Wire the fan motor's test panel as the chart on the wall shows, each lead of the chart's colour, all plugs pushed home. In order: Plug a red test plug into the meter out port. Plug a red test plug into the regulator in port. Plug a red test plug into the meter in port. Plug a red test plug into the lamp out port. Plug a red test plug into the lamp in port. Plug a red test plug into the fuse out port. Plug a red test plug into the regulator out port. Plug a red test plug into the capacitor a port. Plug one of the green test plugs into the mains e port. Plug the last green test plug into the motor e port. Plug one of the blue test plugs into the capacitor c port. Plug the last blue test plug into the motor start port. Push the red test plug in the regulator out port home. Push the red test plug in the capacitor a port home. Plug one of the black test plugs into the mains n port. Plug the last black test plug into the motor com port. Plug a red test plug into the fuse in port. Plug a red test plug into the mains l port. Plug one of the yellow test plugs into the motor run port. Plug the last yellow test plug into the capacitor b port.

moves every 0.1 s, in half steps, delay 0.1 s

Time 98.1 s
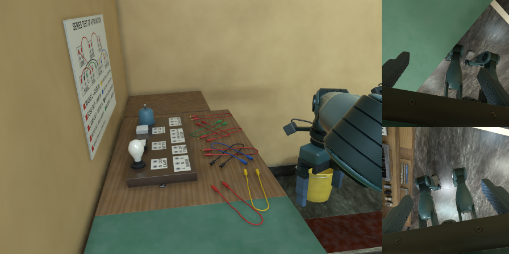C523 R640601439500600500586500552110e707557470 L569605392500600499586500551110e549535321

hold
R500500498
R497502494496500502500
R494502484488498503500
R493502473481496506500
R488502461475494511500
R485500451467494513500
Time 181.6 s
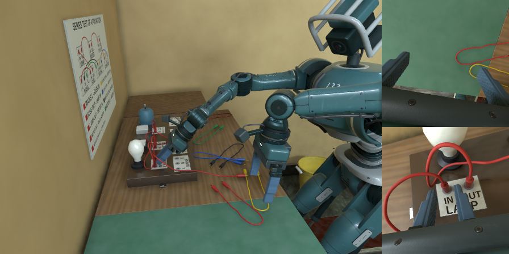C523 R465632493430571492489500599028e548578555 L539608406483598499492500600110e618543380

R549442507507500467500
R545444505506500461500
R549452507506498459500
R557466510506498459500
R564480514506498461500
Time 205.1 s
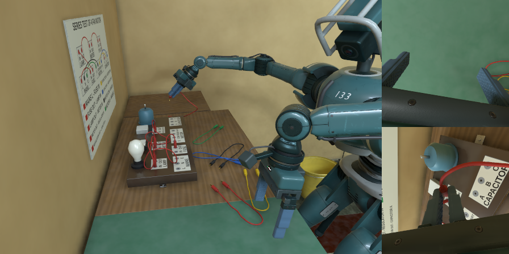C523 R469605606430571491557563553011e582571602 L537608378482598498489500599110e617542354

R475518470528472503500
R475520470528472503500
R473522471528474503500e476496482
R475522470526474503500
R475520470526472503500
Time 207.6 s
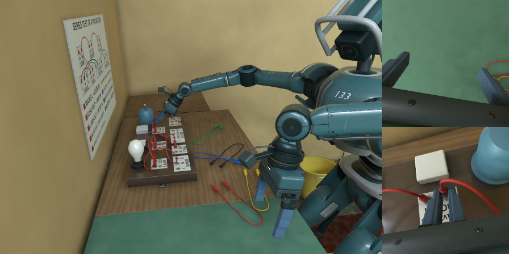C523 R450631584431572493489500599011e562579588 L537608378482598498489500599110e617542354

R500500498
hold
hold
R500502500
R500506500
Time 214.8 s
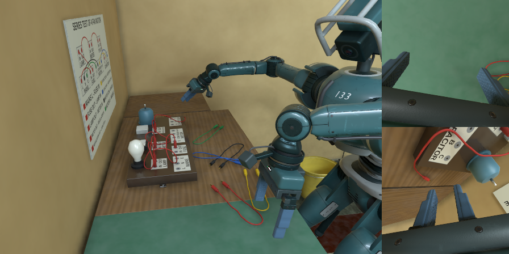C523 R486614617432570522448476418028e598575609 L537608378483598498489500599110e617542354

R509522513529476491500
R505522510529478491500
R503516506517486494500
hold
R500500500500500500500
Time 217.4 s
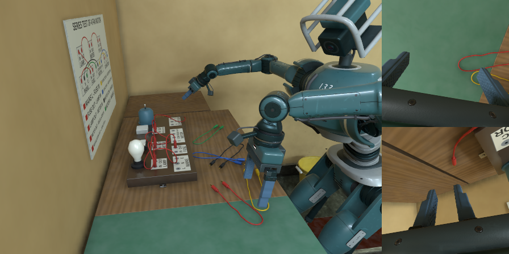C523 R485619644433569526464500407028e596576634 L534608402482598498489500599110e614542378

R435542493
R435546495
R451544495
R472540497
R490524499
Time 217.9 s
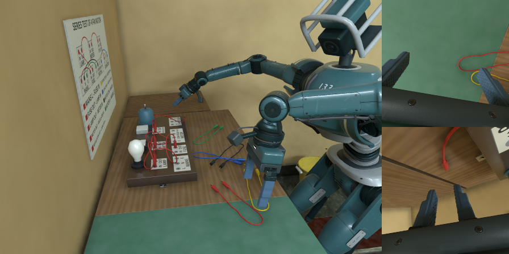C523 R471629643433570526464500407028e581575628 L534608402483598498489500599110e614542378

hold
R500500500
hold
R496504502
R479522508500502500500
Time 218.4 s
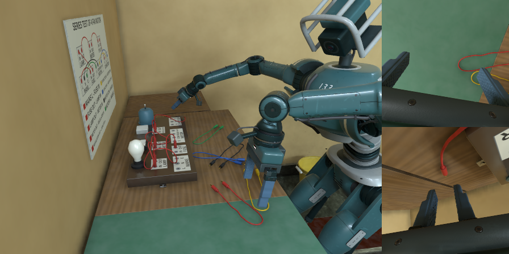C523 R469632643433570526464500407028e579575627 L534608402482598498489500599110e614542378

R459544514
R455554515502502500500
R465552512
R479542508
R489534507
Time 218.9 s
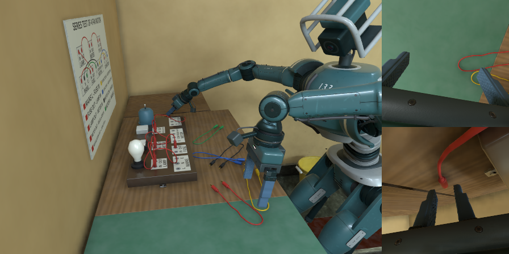C523 R461643646433570527463500407028e568580620 L534608402482598498489500599110e614542378

R496518502
R498506500
hold
R500502502500502500472
hold
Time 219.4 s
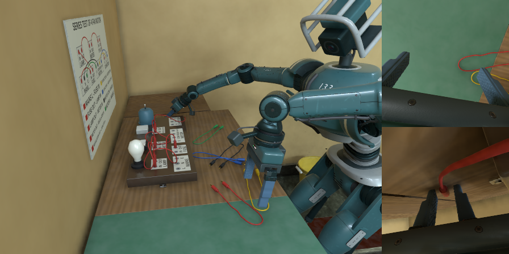C523 R460646646433569527463500407028e566583618 L534608402482598498489500599110e614542378

hold
R500502502
hold
hold
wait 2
R500472500496502500500e507482505
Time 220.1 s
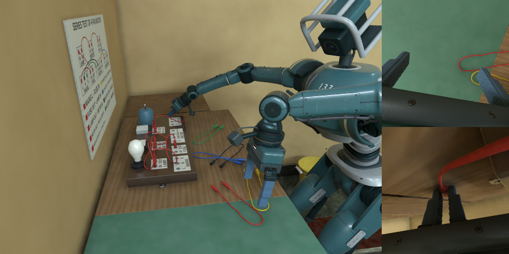C523 R460646646433569528462500408011e566583618 L534608402482598498489500599110e614542378

R502444500488506503500e514472515
R505426493479510506500e522466518
R511430487470516505500
R516434478464518506500
R523440469464518506500
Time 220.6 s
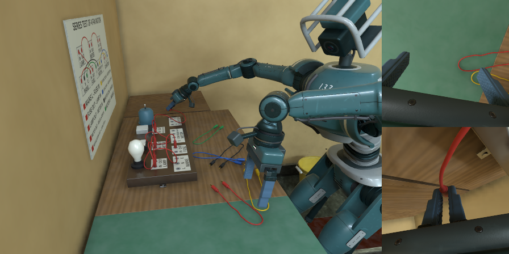C523 R461634645433571523455487411011e570577621 L534608402483598498489500599110e614543378

R532454460464518506500
R537470452464520504500
R541482448464520502500
R543488445466520502500
R546494443466518502500
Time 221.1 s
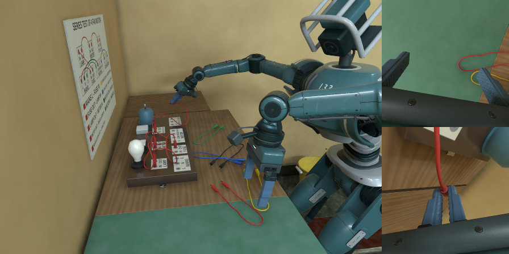C523 R469623634433574512442459429011e581573628 L534608402483598498489500599110e614543378

R546498443466518500500
R544500443464520500500
R544500443464520498500
R544502443466520498500
R544500443466520498500
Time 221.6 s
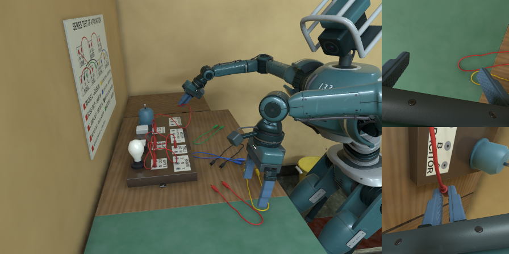C523 R481622620434575500432441457011e591576633 L534608402483598498489500599110e614543378

R544500443465520496500
R546502443465520494500
R546502443465520494500
R544502443467520493500
R544502443467520493500
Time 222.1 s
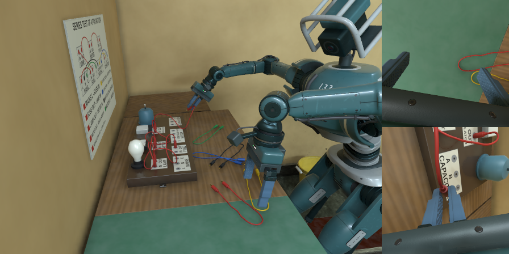C523 R493622605436576489424435489011e599578635 L534608402483598498489500599110e614543378

R544502443467520491500
R542500441467520489500
R532500440467520489500
R501500452467520489500
R467500469467520489500
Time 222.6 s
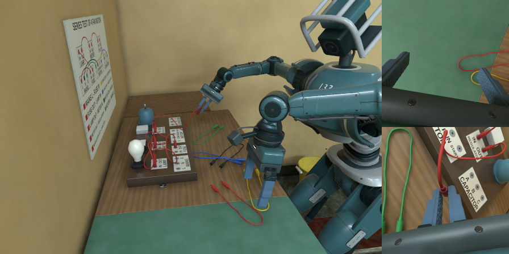C523 R504622590439577479421443522011e604580636 L534608402483598498489500599110e614543378

R443500492467520487500
R435500511469520487500e450480485
R432500523469520487500e450478483
R432498527470520487500
R432500527470520485500
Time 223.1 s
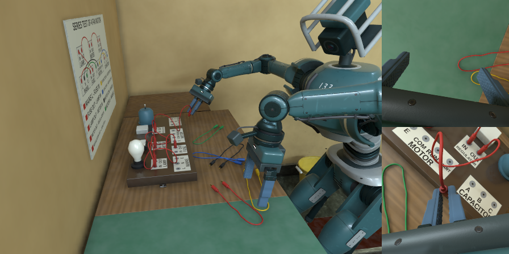C523 R491622588443575467422463550011e592575633 L534608402482598498489500599110e614542378

R434502527470520485500
R434506527470520485500
R436510525472520483500
R452522519478516486500
R469530511485512490500
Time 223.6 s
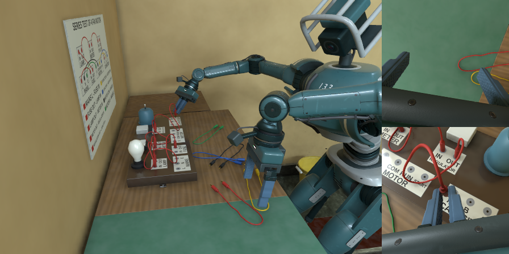C523 R474623595448573456429491570011e577575626 L534608402482598498489500599110e614542378

R487524507491508495500
hold
hold
hold
R502506498
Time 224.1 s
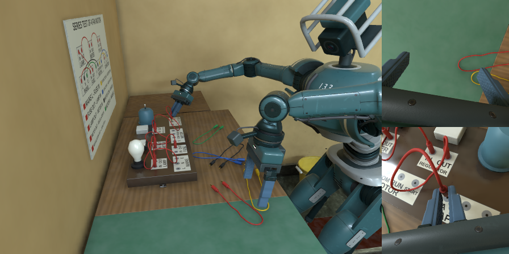C523 R470628597448572454433500574011e572577623 L534608402482598498489500599110e614542378

R504514498
R504518498
R502514500
R500508500
hold
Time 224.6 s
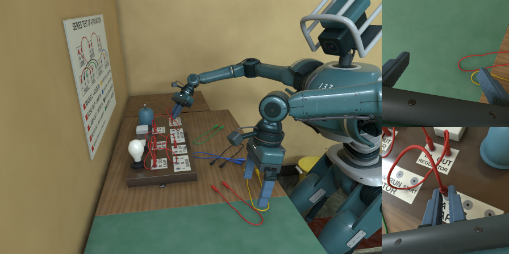C523 R470630596448572454433500574011e573578623 L534608402483598498489500599110e614542378

hold
hold
R500504500
R500508500
R500510500
R500508500e498496498 Le500502500
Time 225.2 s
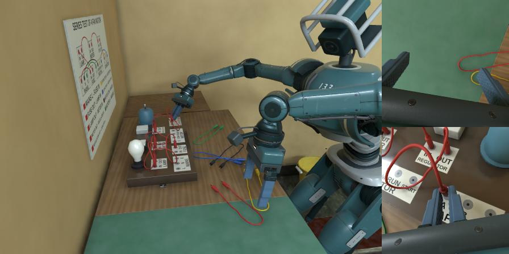C523 R470632596449572454433500574011e572578623 L534608402483598498489500599110e614542378

R500510500
R500508500
R500508500
hold
hold
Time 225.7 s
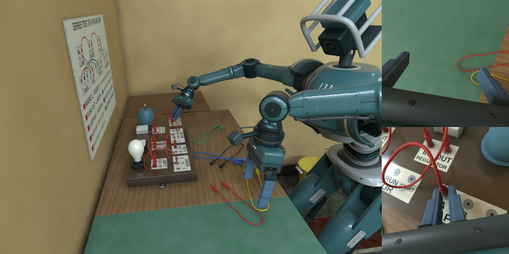C523 R470633596448572454433499574011e572578623 L534608402482598498489500599110e614543378

R502516500
R502526502
R502534502
R502534500
R502536500
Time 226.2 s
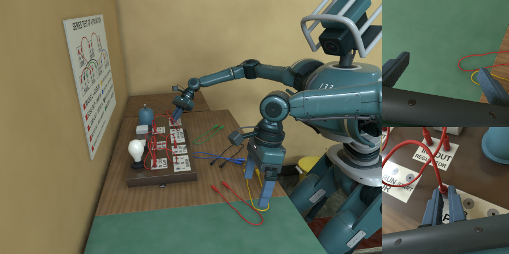C523 R470635596447571453433499575011e572579623 L535608402482598498489500599110e614543378

R502534500
hold
R502528500
R502518500
R502508500
R502502500
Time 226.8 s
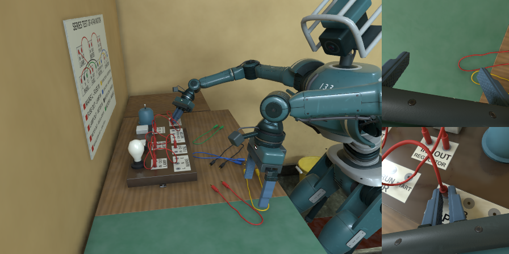C523 R470636596447571453433499575011e572580623 L535608402482598498489500599110e614543378

R502498500
R502496500
hold
hold
R502496500500500500517
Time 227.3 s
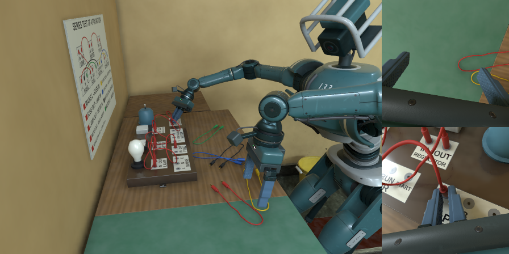C523 R470636596448572454433499574011e572579623 L534608402483598498489500599110e614543378

hold
R502498502
hold
hold
hold
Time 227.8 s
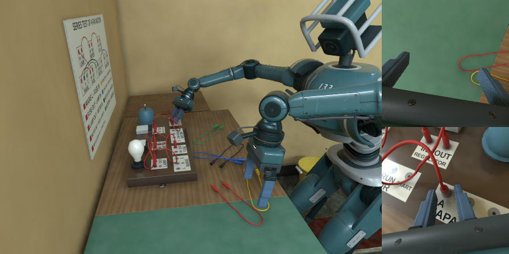C523 R471636597448572454433499575028e572579623 L534608402482598498489500599110e614543378

R516478514
R531456527502500498500
R540444536507500489500
R537448530512500481500e513466507
R531452525517500472500
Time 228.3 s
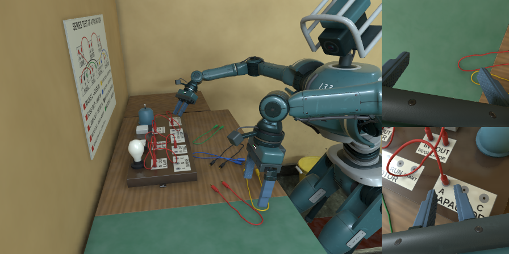C523 R477627602452576457433500574028e577577626 L534608402482598498489500599110e614543378

R528454519519502468500
R531458509521502466500
R536464498523504465500
R541474492525504467500
R549486487525502467500
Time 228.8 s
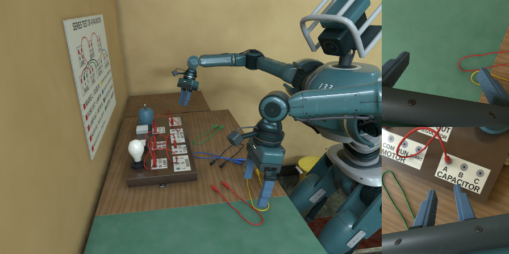C523 R485616605475593473436505576028e574568623 L534608402483598498489500599110e614543378

R553494484523502467500
R553498484523502467500e484474484
R553500484523502467500
R553500484523502467500
R553504486525504467500
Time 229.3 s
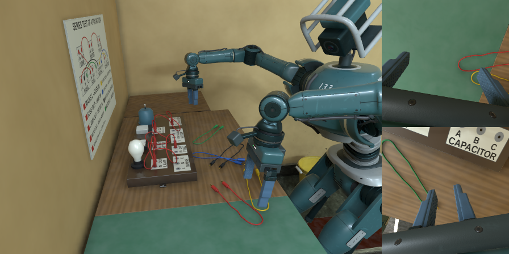C523 R499615601502600494439506579028e572561620 L534608402483598498489500599110e614543378

R553506484525504469500
R551512485525502469500
R549520487525502469500
R543530489525502469500e469496471
R535538490525504469500e464500466
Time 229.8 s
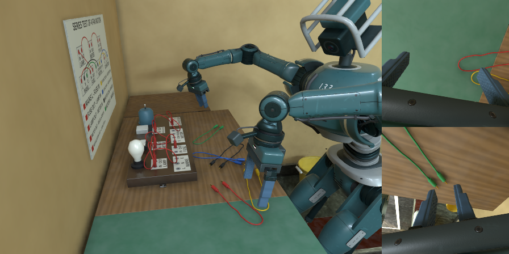C523 R512618598529594516442504582028e567559615 L534608402483598498489500599110e614543378

R525546491525504469500e457510458
R518550496525502471500e453520455
R512550497522500476500e457526458
R508544497516500482500e466524465
R504528500509500489500
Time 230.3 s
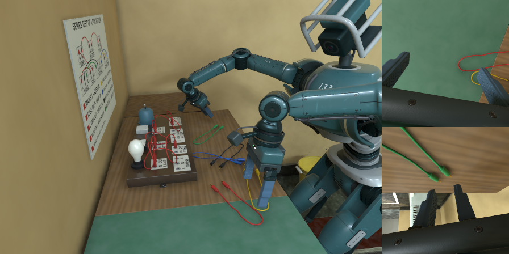C523 R517630596551579533444501583028e556562605 L534608402482598498489500599110e614543378

hold
R500500500500500500500
hold
R502502500500498502500
R517508504500484500500
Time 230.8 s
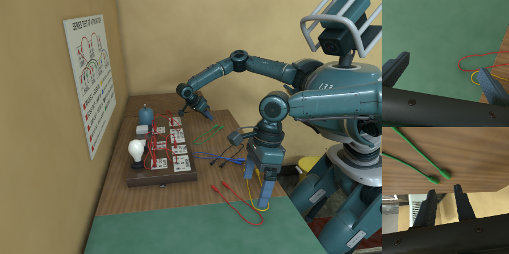C523 R518633596554576536445500583028e554564602 L534608402483598498489500599110e614543378

R531518511500470500500
R532528517500462500500
R524534520500462500500
R514540521500468500500
R510542517500474500500
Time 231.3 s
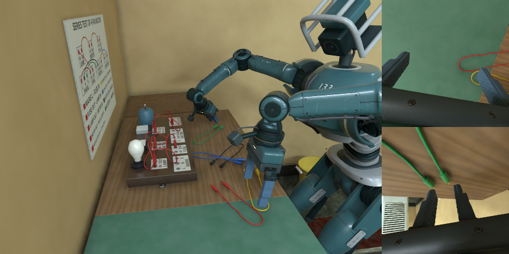C523 R524639600542577549424500565028e558564608 L534608402483598498489500599110e614543378

R505538514
R505530508500494500500e503526510
R502518504e503520508
hold
hold
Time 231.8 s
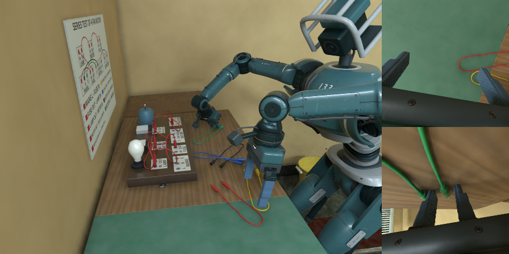C523 R525646602537577553418500557028e560569611 L534608402482598498489500599110e614543378

R498502500500500502472
hold
hold
hold
hold
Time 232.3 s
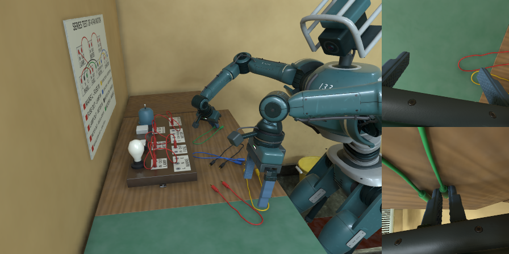C523 R525646602536577553418499557011e560568611 L534608402482598498489500599110e614543378

hold
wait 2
R497474494500502504500
R494448484501504510500
R488440463502506522500
R480450444501510532500
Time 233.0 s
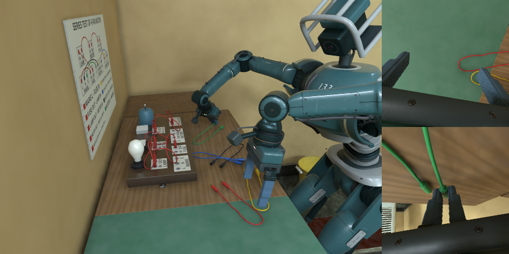C523 R524640600533579552419495559011e561566612 L534608402483598498489500599110e614543378

R475460432502512536500e495474486
R472466428500512536500e490470479
R472468426498510536500
R472470426496512537500
R472470426494512537500
